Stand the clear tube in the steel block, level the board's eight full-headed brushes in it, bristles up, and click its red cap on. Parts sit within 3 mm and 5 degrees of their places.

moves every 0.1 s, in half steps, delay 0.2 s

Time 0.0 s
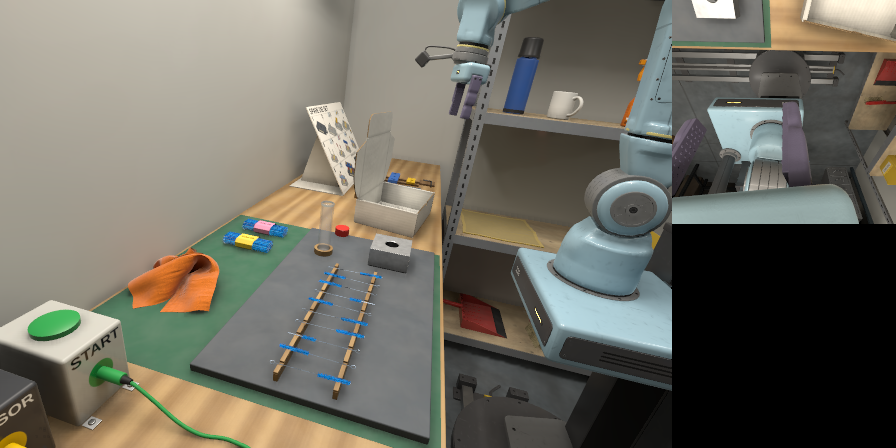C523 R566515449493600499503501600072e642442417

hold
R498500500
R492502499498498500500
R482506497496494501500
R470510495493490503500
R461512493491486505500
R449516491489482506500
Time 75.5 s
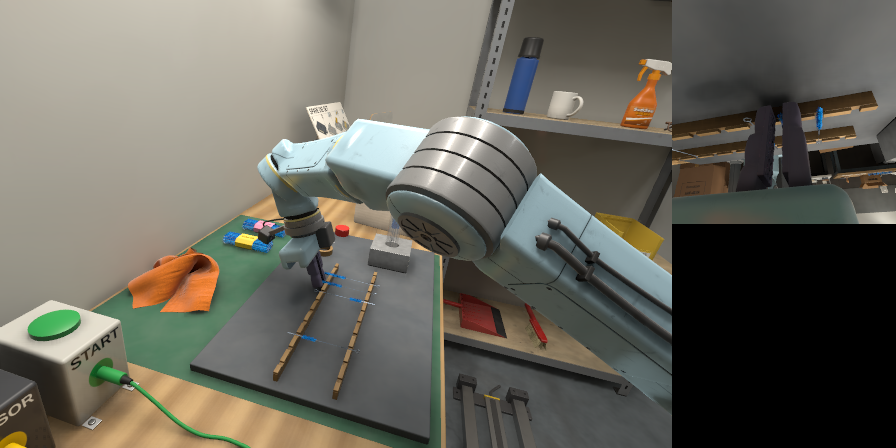C523 R503588388533594491526500597005e530522326

R500496502
R502478502501498506500
R504456501500496514500e518466489
R508438503500496524500
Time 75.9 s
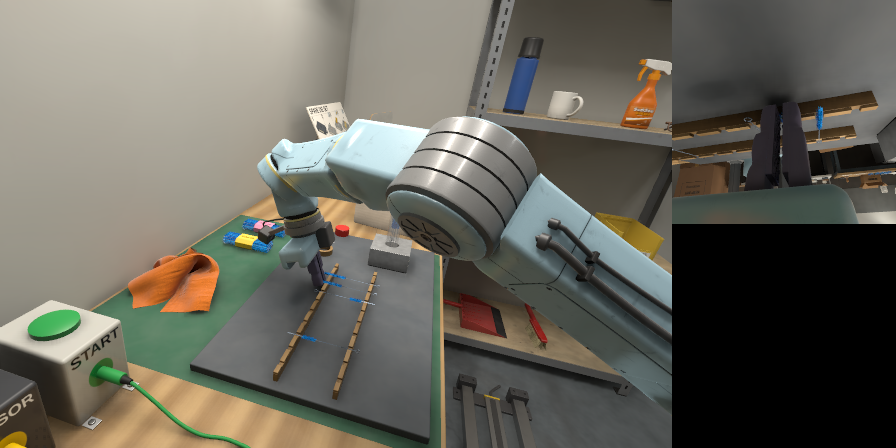C523 R503588389533594491526500597004e531520326

R509434508501494531500
R516430511502492535500
R518434513502492537500
R524436516502492537500
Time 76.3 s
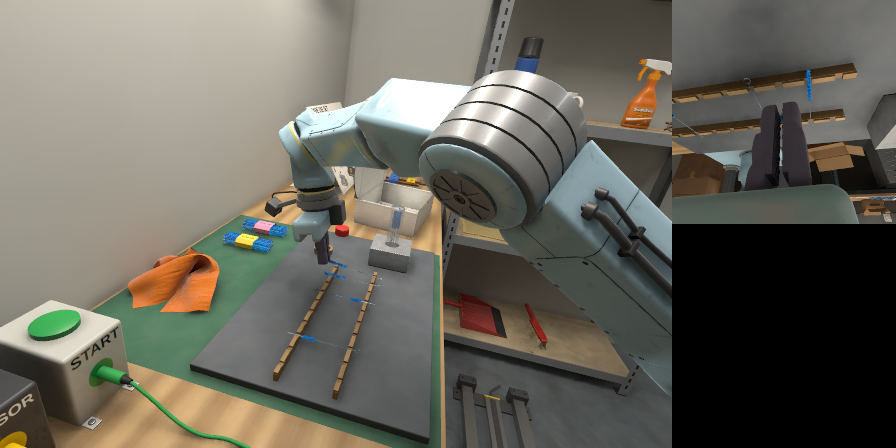C523 R505574390514599493521504598004e539507323

R527438519502492537500
R529440519502492537500
R531444521500492535500
R533446524500492536500
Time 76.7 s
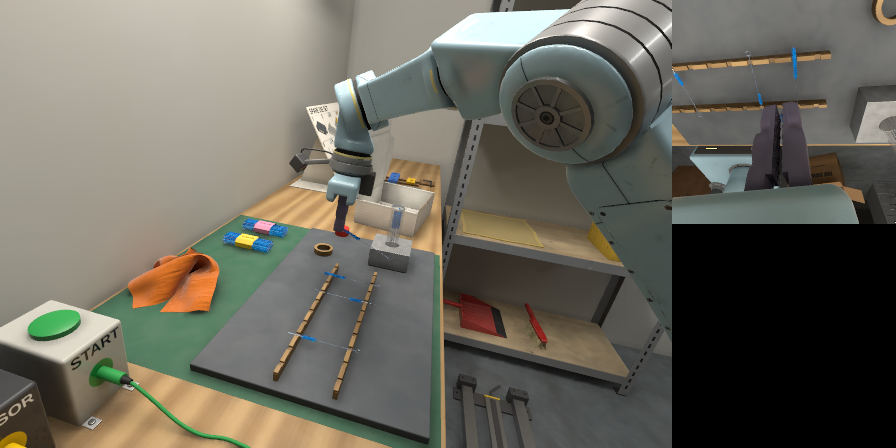C523 R510560393486599494514508599004e553493324

R535450524502492537500
R537450524502492537500
R537452524502492537500
R535458524502492537500
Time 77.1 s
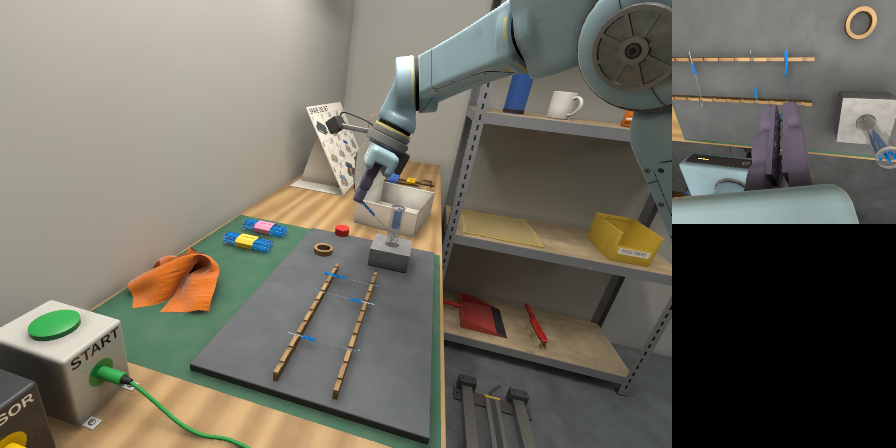C523 R517548399460591494505509599004e568484327

R537460524502492537500
R535464524502492535500
R533468522502490535500
R531472519502490537500
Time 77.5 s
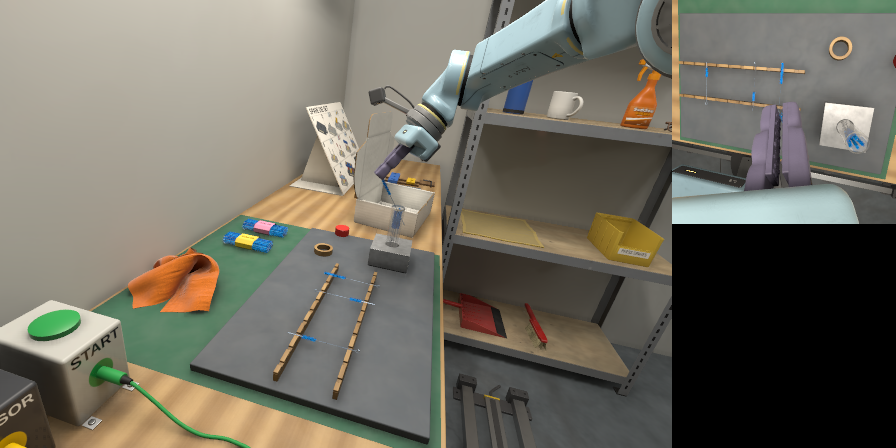C523 R525539404437577492497508600004e579480331

R529478519500492536500
R527480519500492536500
R524484516502492535500
R520490513503494533500
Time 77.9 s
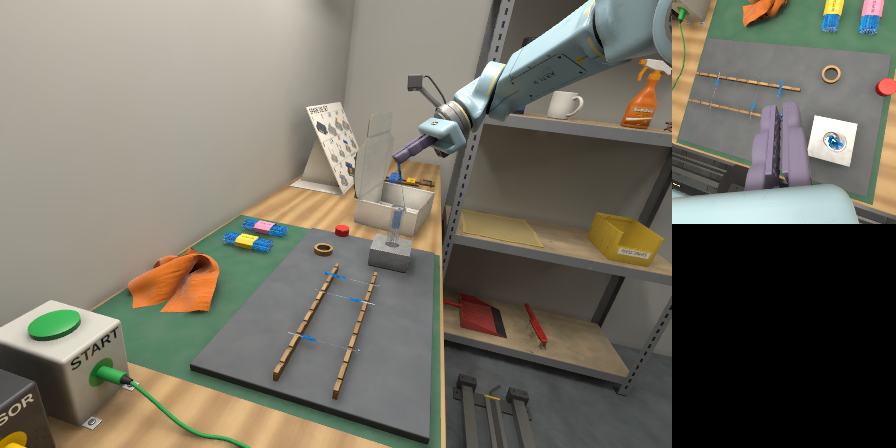C523 R532533408419557487488505599004e585480338

R516494511501494529500
R509498508499496516500
hold
hold
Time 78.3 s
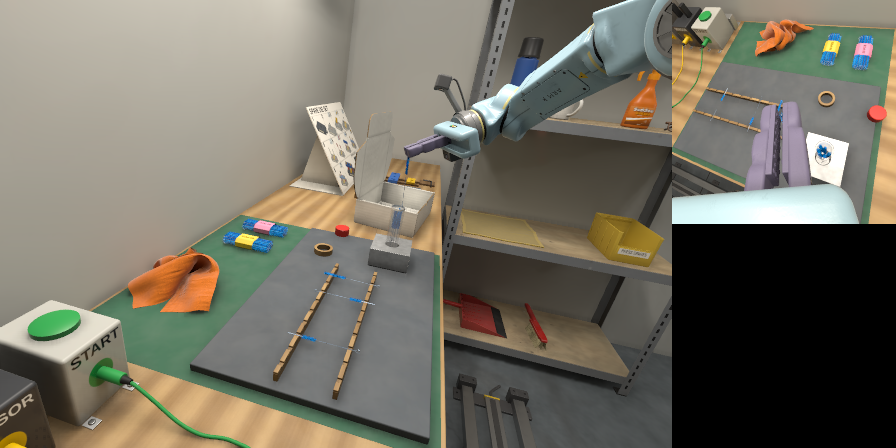C523 R536531411409538484483501599004e588481343

R504500525500500500500
R508502548
R507508544
R503510521500500502500
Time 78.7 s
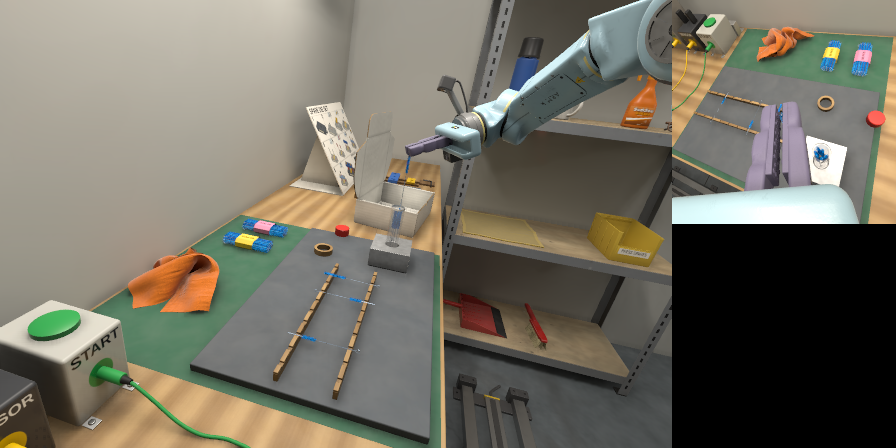C523 R537531415409537483483501598004e587484348

R501514508
R500522502
R500532500
R500544500
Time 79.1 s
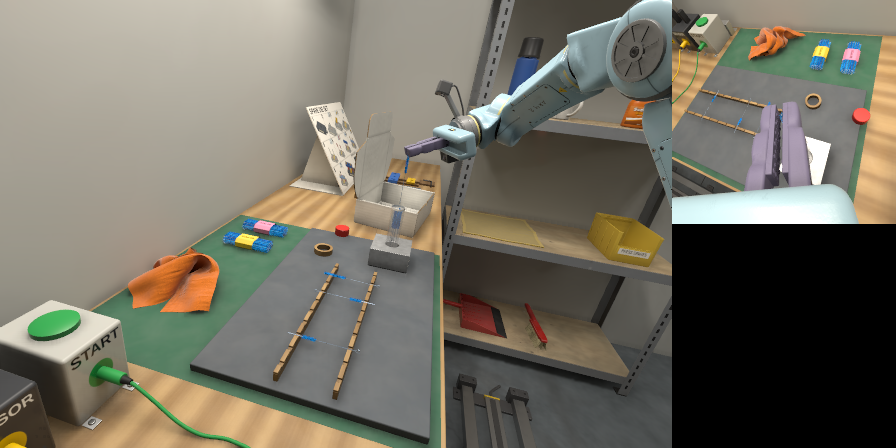C523 R537534420408536483482501598004e586486352

R498562502
R498578502502500500508
R497576504
R497564504
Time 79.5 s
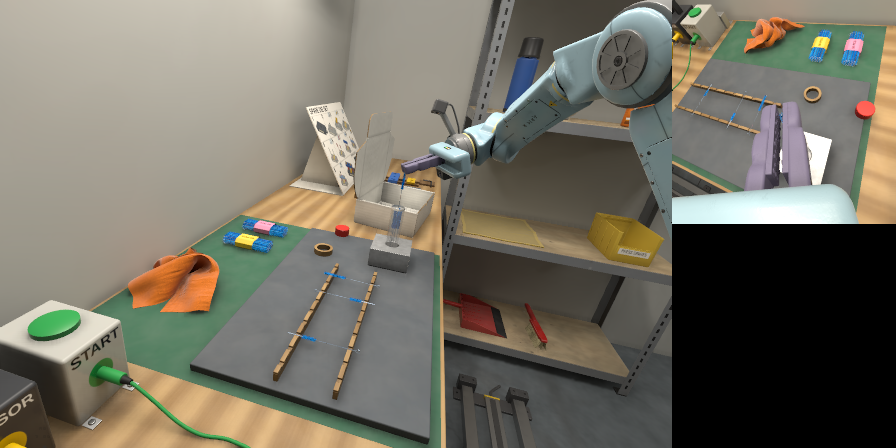C523 R537545420408536483482501598004e584489356

R498540502
R500518500500500498510
R502504500500500498508
R500502500500500500500
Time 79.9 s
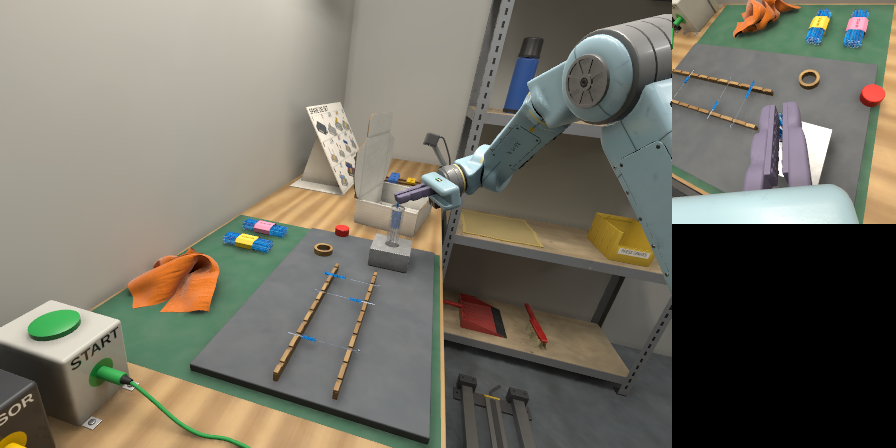C523 R537557420408536484482500598007e582493360

hold
hold
hold
hold
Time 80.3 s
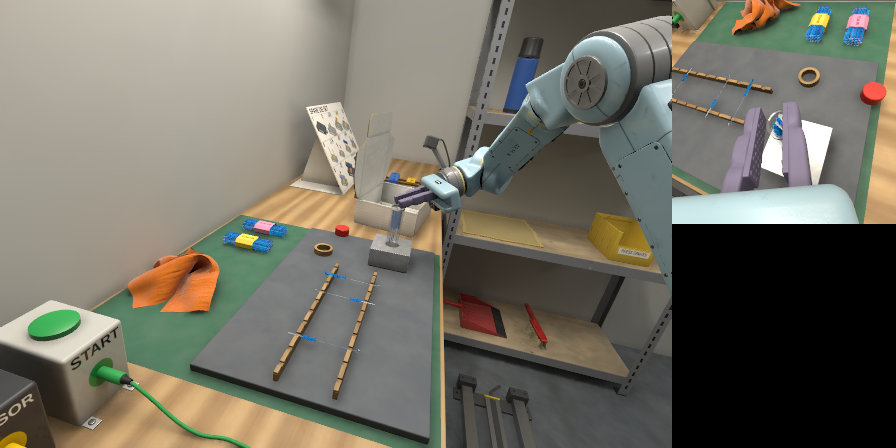C523 R537557420408536484482500598016e582493360

hold
hold
hold
R496482497500502490500
R491466492500504478500
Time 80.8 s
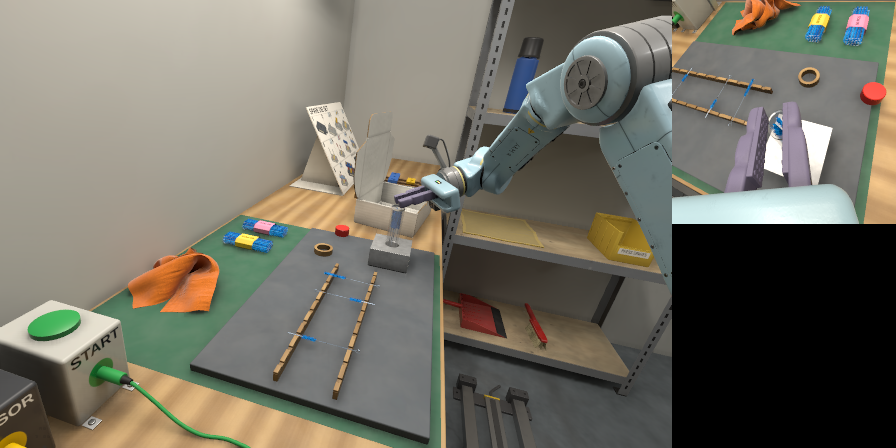C523 R537557420408536484482500598014e582493360

R484462487499506469500
R482468487498508465500e475480445
R478474484498508465500
R475480482498508463500
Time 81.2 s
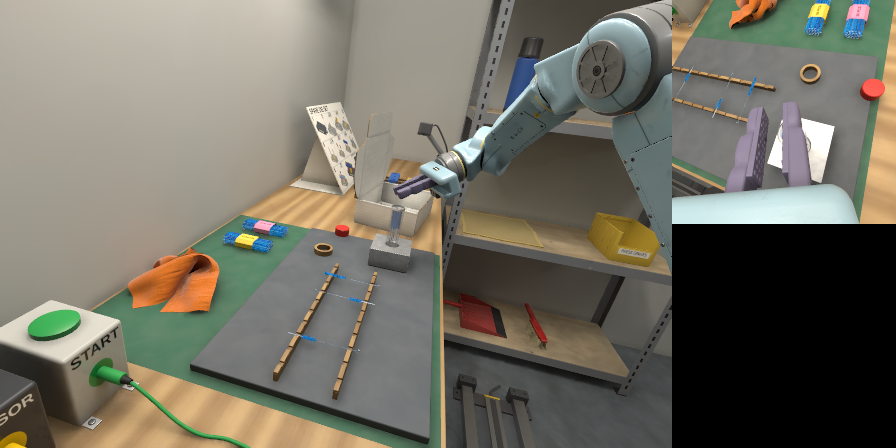C523 R535551418416552486486504599014e578488350

R473488481498510463500
R469492477500510464500
R469500477500508465500
R467506476498508463500
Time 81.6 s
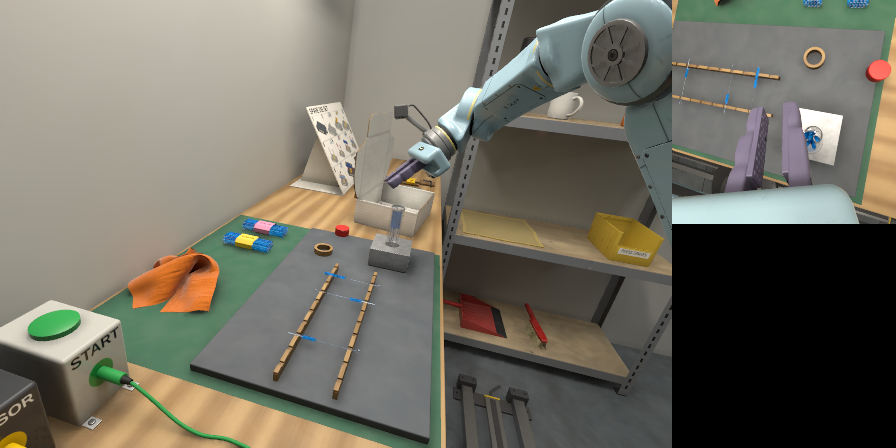C523 R529547414432573491494507600014e572486339

R465512476496508463500
R465516476498508463500
R467522476498508463500
R466528474498508463500
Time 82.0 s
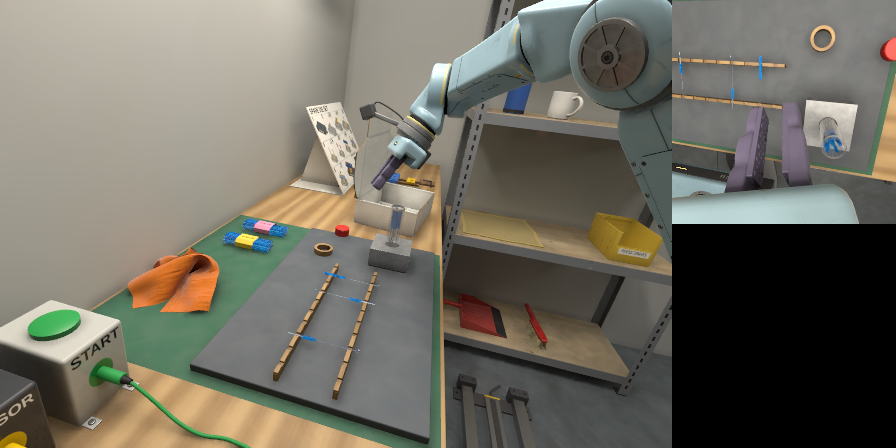C523 R522548409455589493503509600014e563489333

R465534476498508463500
R467536476498508465500
R469542477498508463500
R473546477500508464500
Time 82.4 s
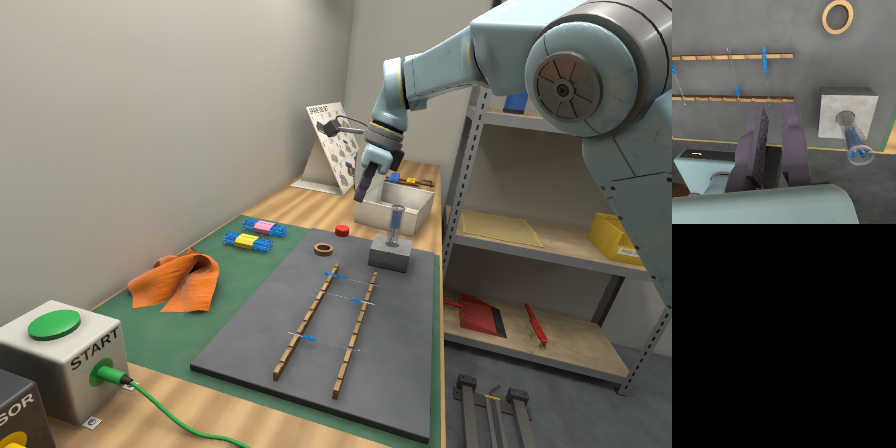C523 R514555403481598494511508599014e551497330

R473552481500508464500
R476554484498508465500
R480558487498508465500
R486560488498508465500
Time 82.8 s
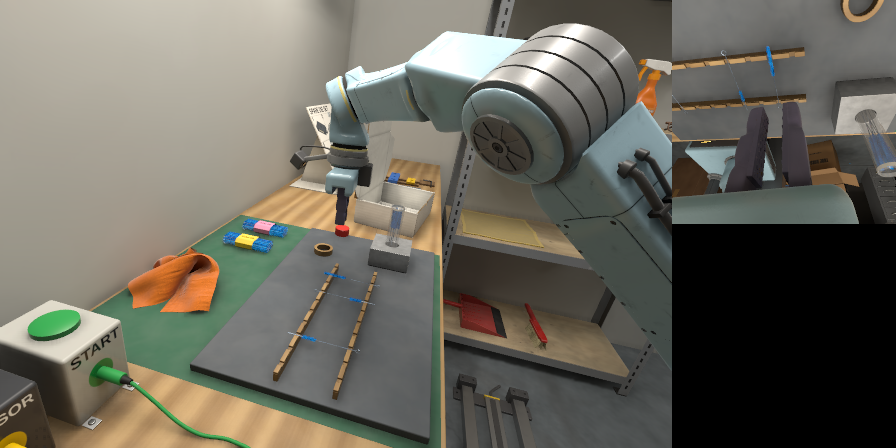C523 R509564399505600494518505598014e542505329

R487564490499506471500
R493558495499504480500
R496532497500504490500
R498512500
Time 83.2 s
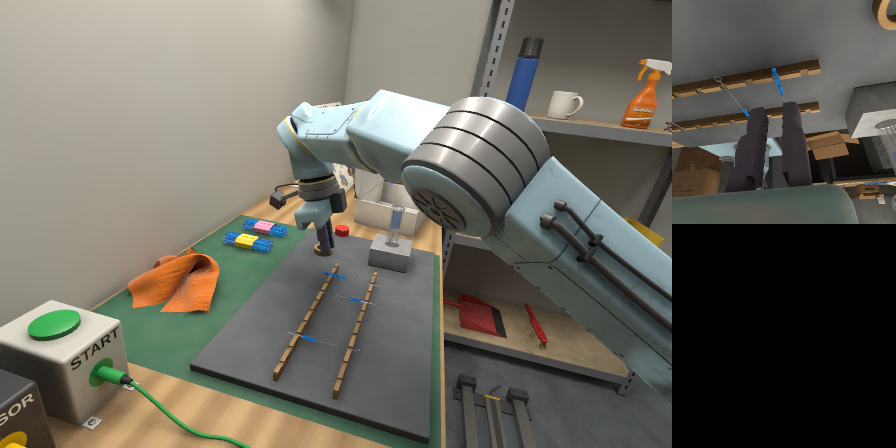C523 R505579396531595492525500597014e531522331

R502500500500500500500
hold
R500502500
R500516500
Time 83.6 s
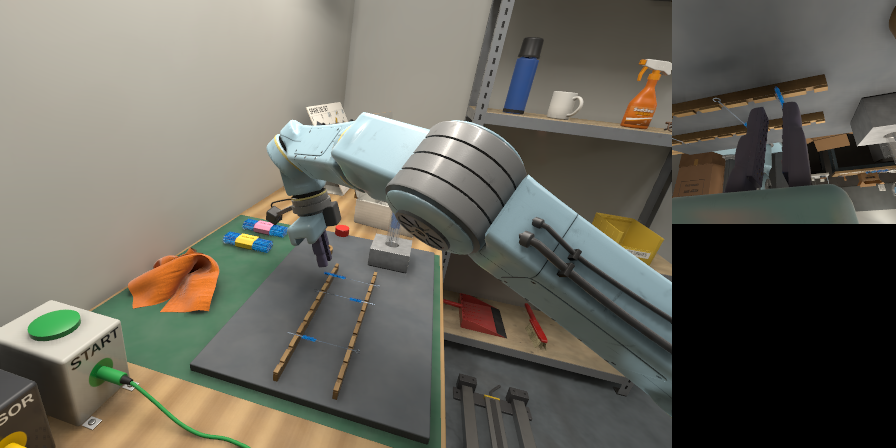C523 R505582396534594491526500597014e530523331

R500530500
R500530500
R500520498500498500495e491514494
R499514496
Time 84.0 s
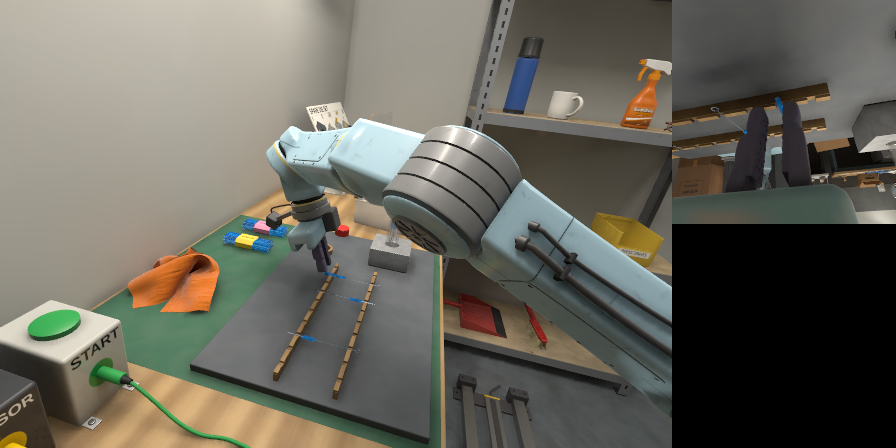C523 R505586396534594491526500597014e529525331

R499508496
R500502498
hold
hold
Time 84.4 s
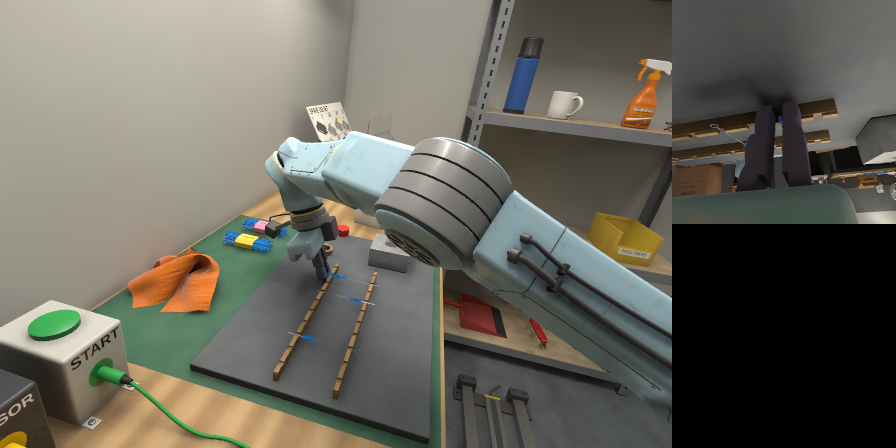C523 R505589396534594491525500597008e528526330

R500500500500500500492
hold
hold
hold
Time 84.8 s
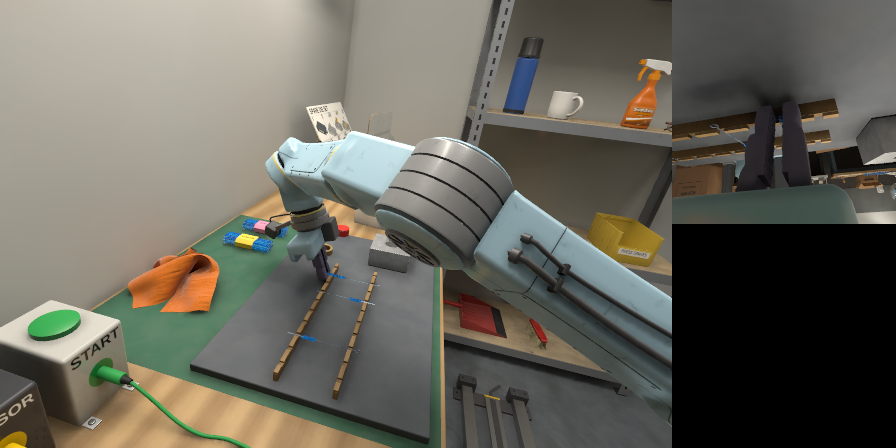C523 R505589396534594491525500597007e528526330

R500496500500500502500
R500476500499500506500
R502454500500498512500
R508438503502494525500
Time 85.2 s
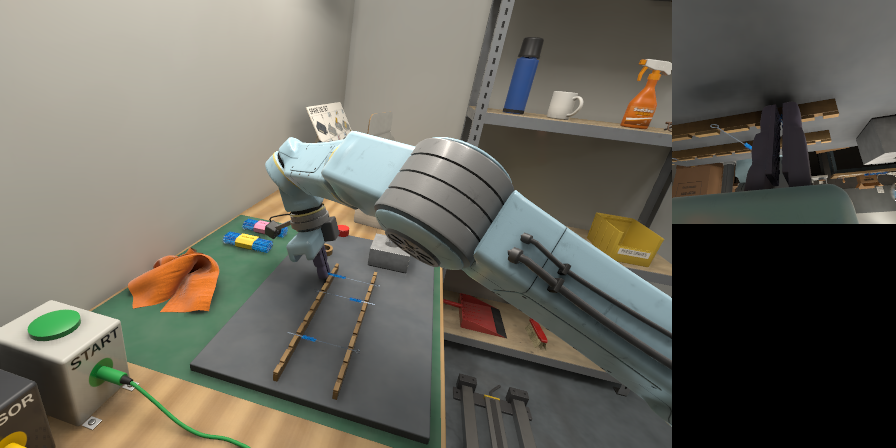C523 R505588395533594491525500597004e529525330

R511434506501492533500
R515430509500492536500
R517434509502494537500
R523436510502494535500
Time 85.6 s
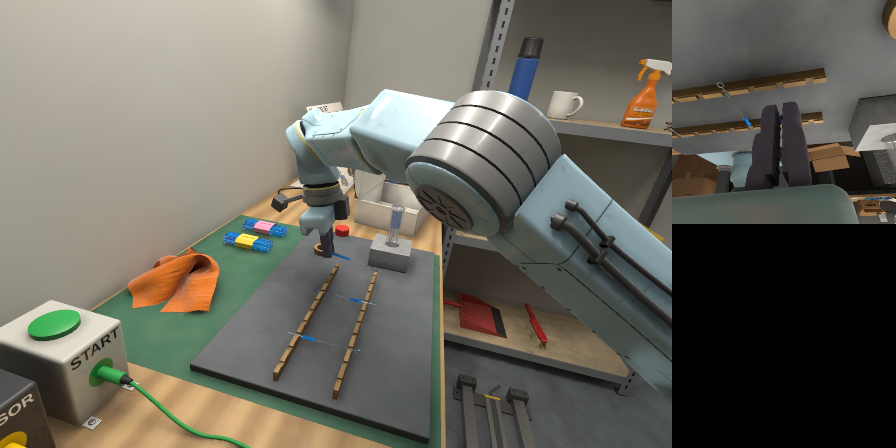C523 R507574396514599492520505598004e538510328

R524438512502492535500
R526442514500492536500
R530442515500492536500
R532446515502492537500
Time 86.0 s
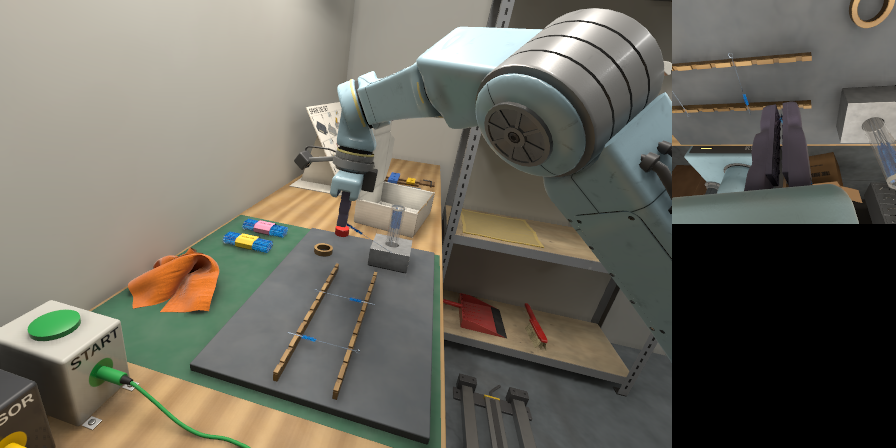C523 R511560399487599494513508599004e551497327

R532448515502492537500
R532450517502492537500
R534454518502492537500
R534458516502492535500
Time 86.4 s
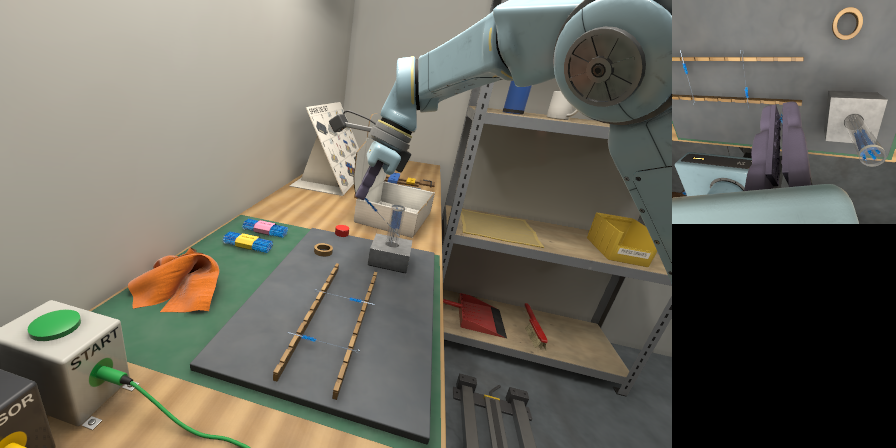C523 R518548402460591493505509599004e565487329

R534460516500492536500
R532464515500492536500
R532468515502492537500
R528472515502492535500
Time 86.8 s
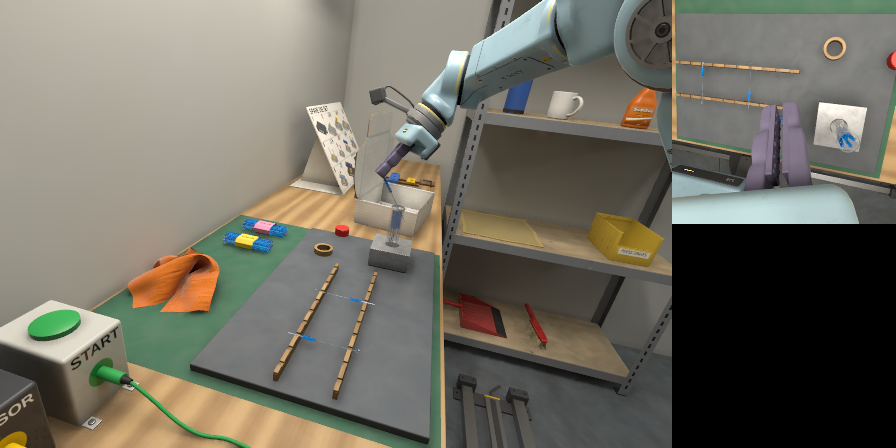C523 R526539406437577491496509600004e576482333

R528476515502490537500
R524480512502490537500
R525484510500492535500
R521490510501494533500
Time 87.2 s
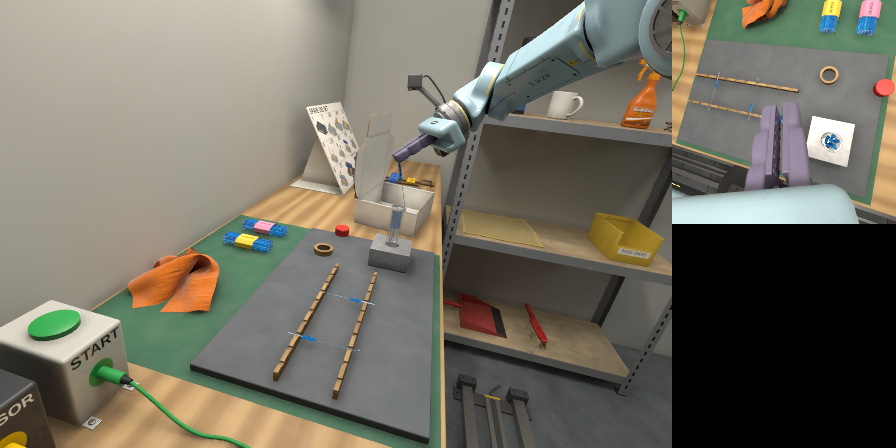C523 R532533409419557487488505599004e584481338

R517494509501494529500
R509498506501496516500
hold
hold
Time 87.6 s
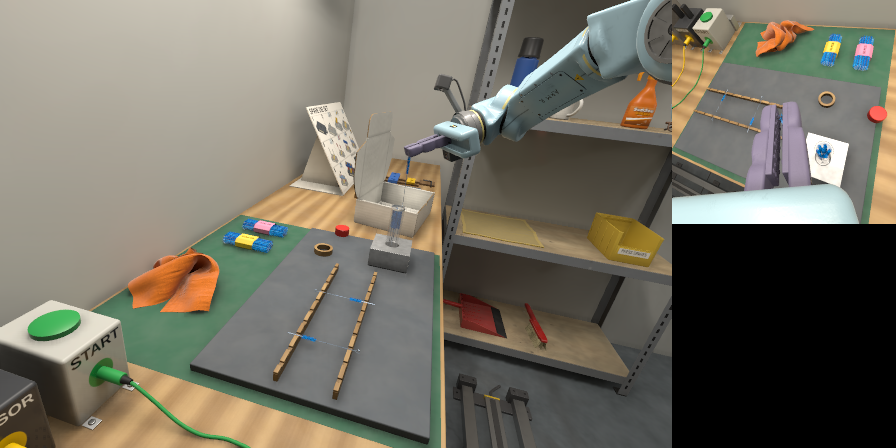C523 R536531411409537483482501598004e587482344

hold
hold
R502500523
R507502546498500498500
R507508542
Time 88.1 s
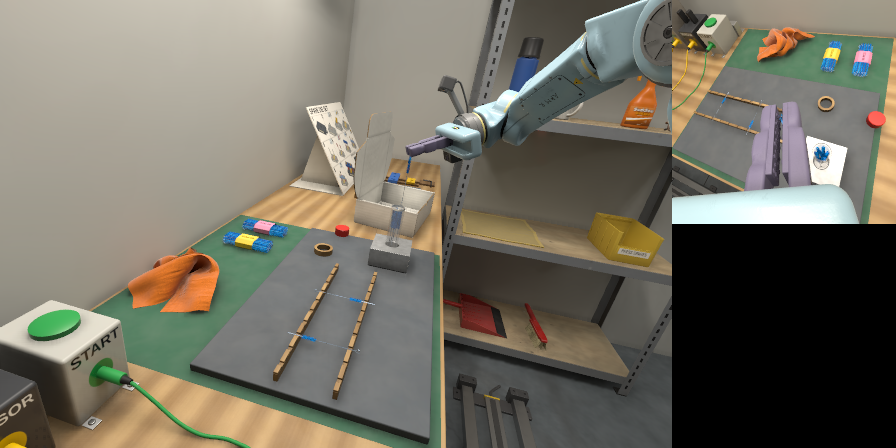C523 R536531412408536483482500598004e586483345

R504512523
R501516508
R499522504
R500532500
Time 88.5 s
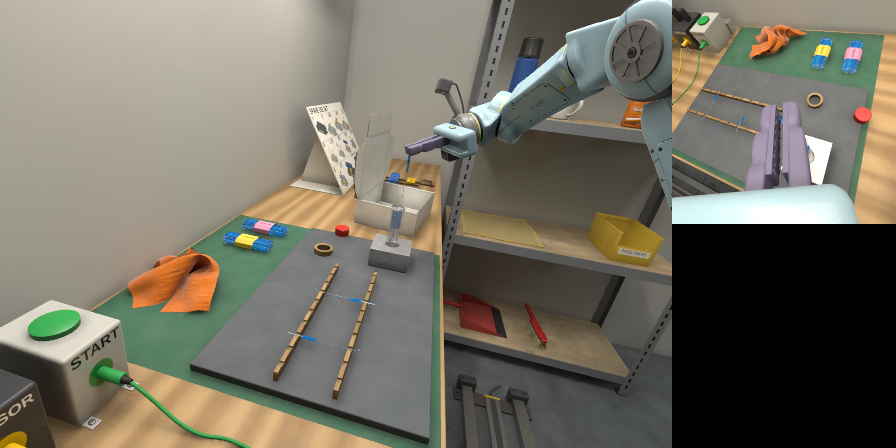C523 R538532419409537483482501598004e585486350

R500544500
R498562502
R495576503502500500508e475524526
R493576503
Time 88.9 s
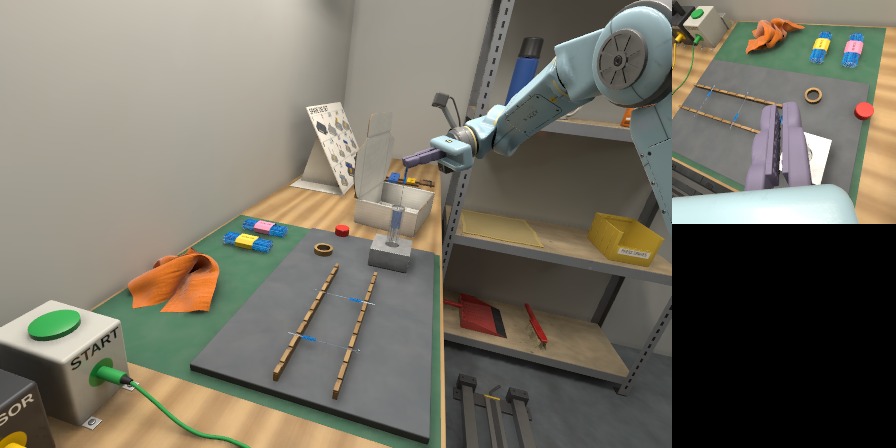C523 R537541420409537483482501598004e583489354

R494566501
R500540502
R500516500500500500510
R500504498500500500508
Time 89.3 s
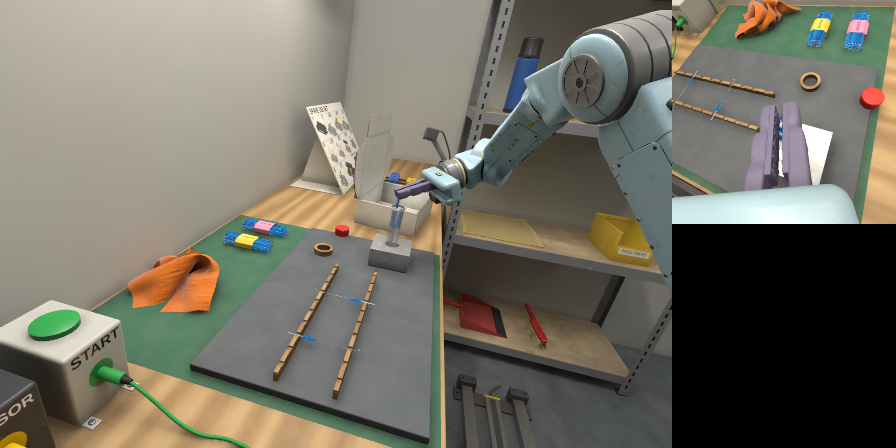C523 R536556420409537483482500598005e579494359

hold
hold
hold
hold
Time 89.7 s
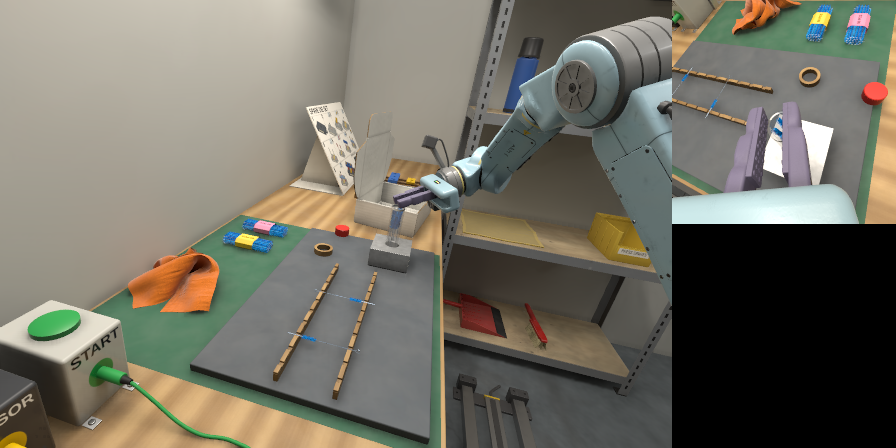C523 R537558420408537483482500598014e579494360

R495492503509492493508
R491486507518484489516
R488486510523480486500
R486490512525478484511
R484492513525476484500
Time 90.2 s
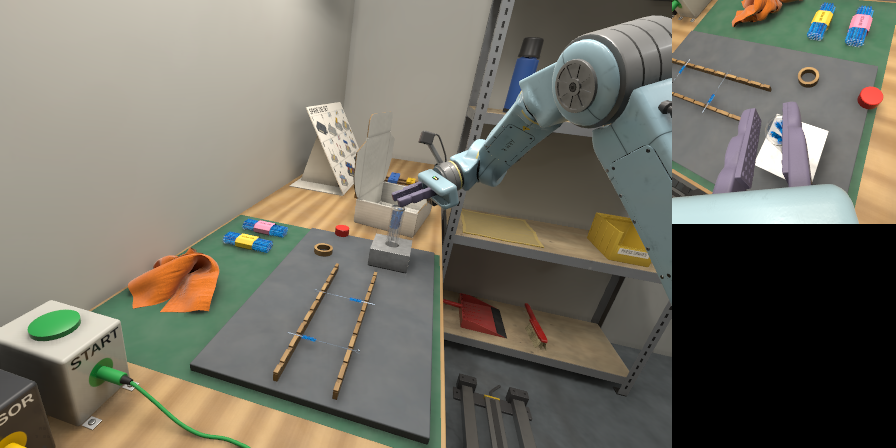C523 R535556421412543480474493596030e578494359

R483494515525478484509
R483498517525478484500
R481500517527476484504
R479502519525478484500
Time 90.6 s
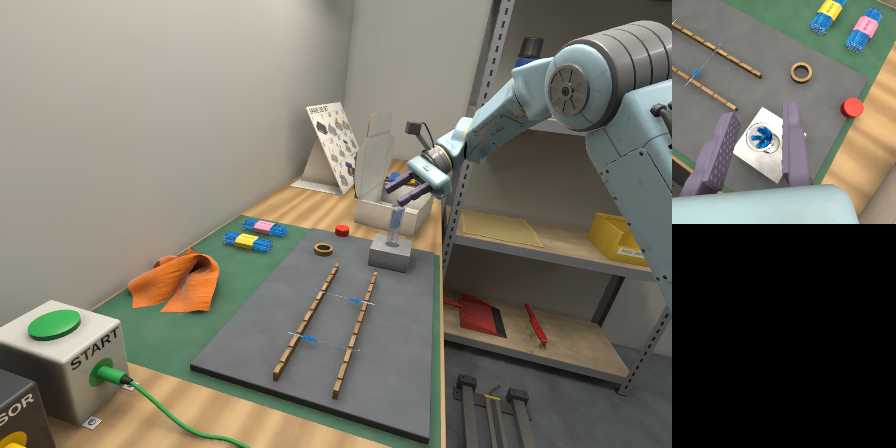C523 R532554424423558475456479587045e576496360

R478502521525478484500
R476506520525478484500
R478508521525478484500
R476510522527476484500
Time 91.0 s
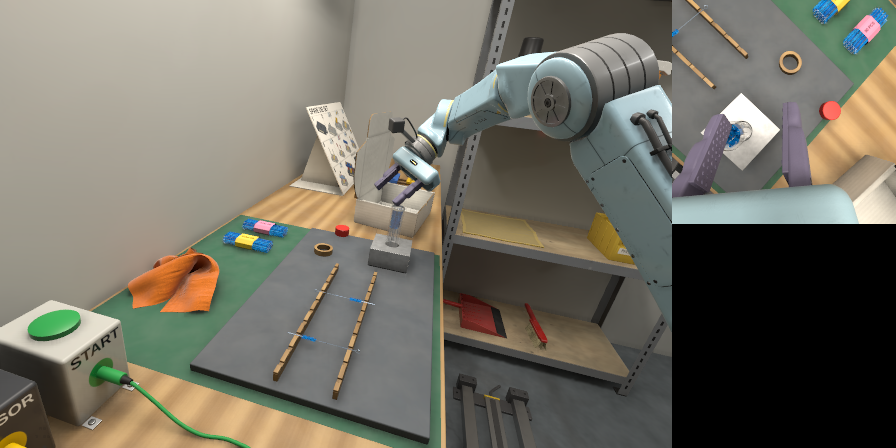C523 R527554428435572475438470573048e572500363

R478516525527478484500
R475524530529478485500
R470532532529476485500
R468540531529474485500
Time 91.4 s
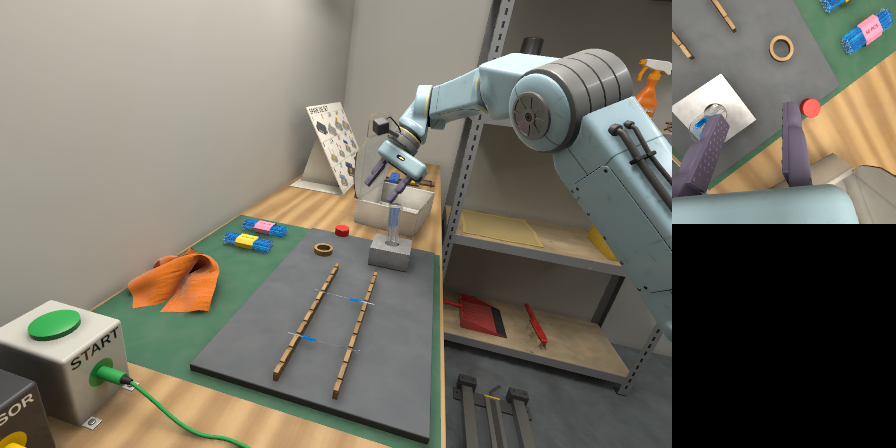C523 R523554432449584479423468555049e568504365

R476520522531476487500
R480516523529478486500
R478522523527478486500
R480524521527478484500
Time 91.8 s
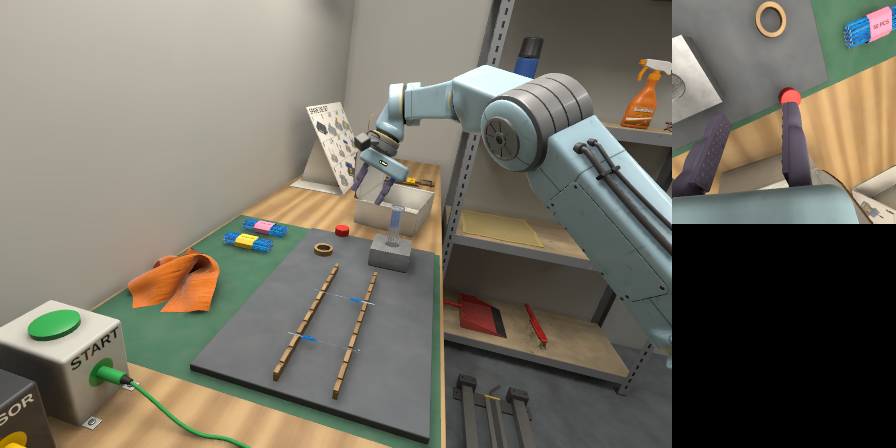C523 R517561438463592489411468532048e562511367

R481524519527476484500
R481528517525476484500
R485528518525478484500
R485528516527478484500
